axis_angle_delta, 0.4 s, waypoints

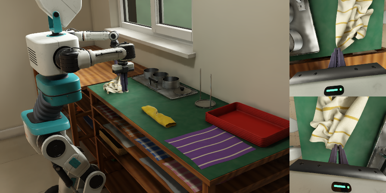R 466 64 14, -1 0 -100, 100 -6 -1, 7. L 533 276 56, -1 -9 -100, -100 3 0, 2. Base. Camera -401 -1705 702, 46 81 -35, 86 -51 -5

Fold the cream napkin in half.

right position: 0.3 0.0 0.9; rotation: -0.35 -0.93 -0.06 0.6; gripper: 0.0
left position: 0.0 0.0 0.0; gripper: 0.0
base: 0.0 0.0 0.0
